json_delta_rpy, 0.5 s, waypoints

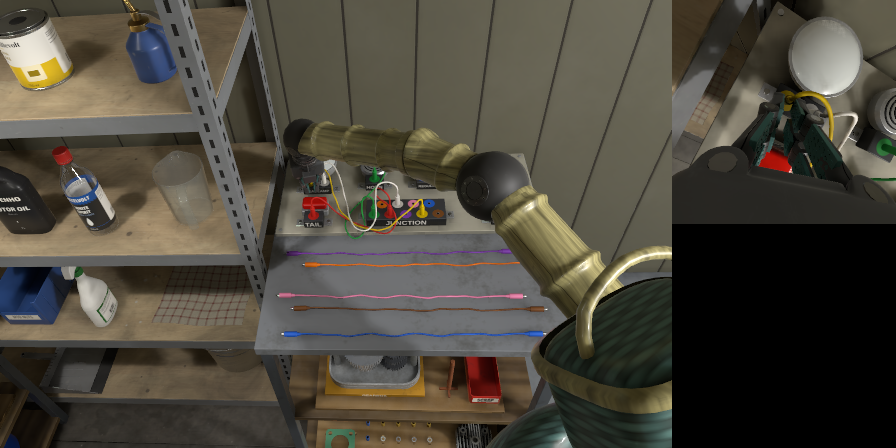R 986 248 885, 38 -2 -92, -1 -100 1, 12. Base. Camera -71 274 1845, 68 -5 -73, -17 -98 -9

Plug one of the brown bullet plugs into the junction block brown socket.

{"arm": {"position": {"x": -66.3, "y": 8.4, "z": 74.1}, "rotation": {"roll": 0.3, "pitch": 4.2, "yaw": -8.1}, "grip": 0.31}, "base": {"forward": -0.1, "left": 0.0, "turn_left": 0.0}}
